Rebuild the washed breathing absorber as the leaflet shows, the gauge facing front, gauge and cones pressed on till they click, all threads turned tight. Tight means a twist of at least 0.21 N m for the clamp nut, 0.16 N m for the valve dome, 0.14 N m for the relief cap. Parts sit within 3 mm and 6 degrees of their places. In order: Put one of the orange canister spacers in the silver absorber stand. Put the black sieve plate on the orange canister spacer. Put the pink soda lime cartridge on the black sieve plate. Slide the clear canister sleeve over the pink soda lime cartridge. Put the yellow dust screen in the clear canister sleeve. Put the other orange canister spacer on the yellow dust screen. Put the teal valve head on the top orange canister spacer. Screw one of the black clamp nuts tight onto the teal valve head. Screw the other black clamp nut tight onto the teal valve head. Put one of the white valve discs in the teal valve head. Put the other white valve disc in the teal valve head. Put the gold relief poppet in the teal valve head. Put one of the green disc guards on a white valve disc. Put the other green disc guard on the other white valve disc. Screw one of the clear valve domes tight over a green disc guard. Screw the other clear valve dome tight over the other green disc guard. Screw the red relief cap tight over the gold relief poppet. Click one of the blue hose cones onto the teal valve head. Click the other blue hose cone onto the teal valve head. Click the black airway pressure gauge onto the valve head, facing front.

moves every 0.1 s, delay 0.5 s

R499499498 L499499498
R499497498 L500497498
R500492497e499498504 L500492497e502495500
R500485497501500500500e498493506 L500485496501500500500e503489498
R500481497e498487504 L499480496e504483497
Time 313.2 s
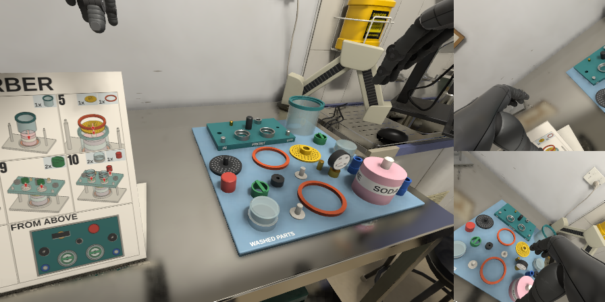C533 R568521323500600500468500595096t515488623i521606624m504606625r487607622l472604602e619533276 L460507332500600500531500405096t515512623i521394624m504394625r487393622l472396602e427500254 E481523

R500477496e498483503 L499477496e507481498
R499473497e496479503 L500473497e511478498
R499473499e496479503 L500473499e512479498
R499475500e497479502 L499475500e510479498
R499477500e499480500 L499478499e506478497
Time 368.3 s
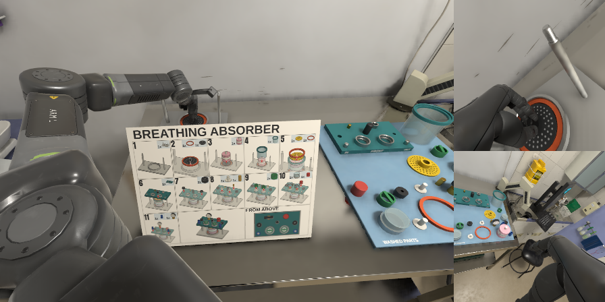C545 R633520233500600500567500574096t515488623i521606624m504606625r487607622l472604602e618534169 L468630423497600502495502400004t512465625i522447625m505445625r490457556l478459551e419558340 E541545

hold
Lt503484494i499512494m500506497
L500497500t501494498i500505498m500502499
L500488500t500501500i499499500m500499500
L501476500t500501500i499498500
L501462499t500502500i499498500m500498500
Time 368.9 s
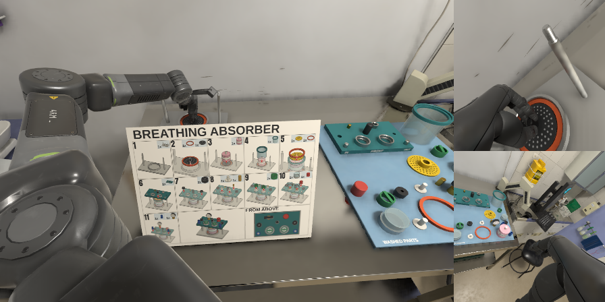C545 R633520233500600500567500574096t515488623i521606624m504606625r487607622l472604602e618534169 L468630422497600502495502400004t512465624i522447625m505445625r490457556l478459551e419558340 E541545

L500451498t500502500i499498500m500498500
L502445498t500504500i500494500m500494500r500501501l500500501
L506445497500501500500t502509500i500488500m500489500r500502504l500500503
L513447495500504500500t502513500i501484500m501485500l500501503
L521450493500507500500t502515500i501482500m501483500r500501507l501502505
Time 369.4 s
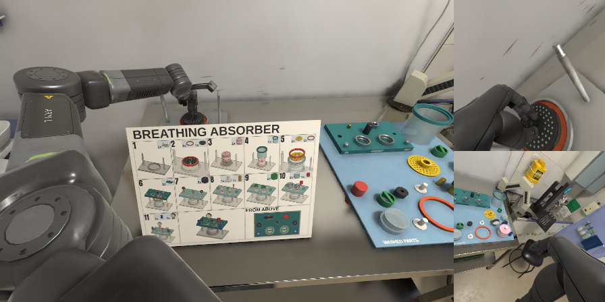C545 R633520233500600500567500574096t515488623i521606624m504606625r487607622l472604602e618534168 L468624422497600502495502400008t512467625i522445625m505443626r490457556l478459551e418557339 E541545

L530456491500509500500t501516500i501482500m501483500r500501505l500501503e511487506
L538463488500510500500t501517500i501482500m500483500r500501504l500500503e516486509
L546472486500510501500t501514500i501486500m500486500l500500502e520487510
L550482484500509501500r500500502e523489511
L552489484500509500500l501501502
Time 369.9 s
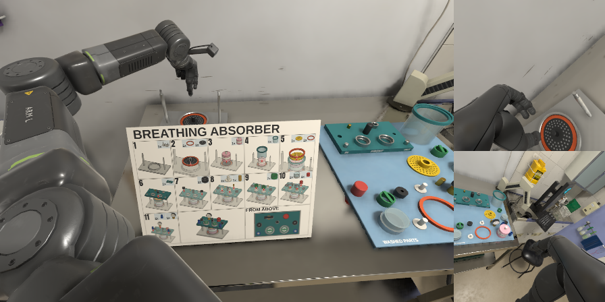C545 R633520233500600500567500574096t515488623i521606624m504606625r487607622l472604602e618534169 L472596421498600502491502400033t514478625i522430625m506430626r490459559l478459554e416553338 E541545

L553494484500509499500t500501500i500499500
L553498482500509500500
L552499481500509500500
L551498480500510500500e529493508
L551497478500510499500e530492507
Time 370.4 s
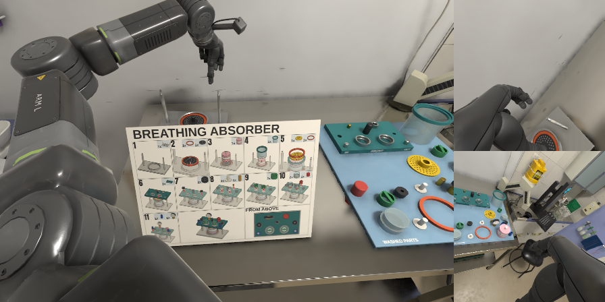C545 R633520233500600500567500574096t515488623i521606624m504606625r487607622l472604602e618535169 L494580414497600503474502403075t515499625i524408626m506408626r490460565l478460558e425546342 E541545

L550497476500509499500e531493506
L548498475500509500500e531495505
L547498475500509500500e533495504
L547498473500509500500e532496502
L546499471500509500500e533497501
